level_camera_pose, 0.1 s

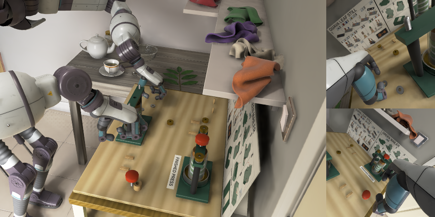R -89 610 673, 2 100 1, 99 -2 13, 29, tips 24 24 134, 25 92 135, 8 54 93. L -8 782 1164, 3 100 -1, -98 3 21, 14, tips 24 -34 134, 26 -82 135, 9 -54 93. Base. Camera 841, 3 58 81, 100 -6 0
R478652418502600501599498513029t500500500i500500500m500500500 L498695541503600499402503521014t500500500i500500500m500500500 B500500500

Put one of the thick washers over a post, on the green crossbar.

R478653418 L499700542503600499402503521014t500499499
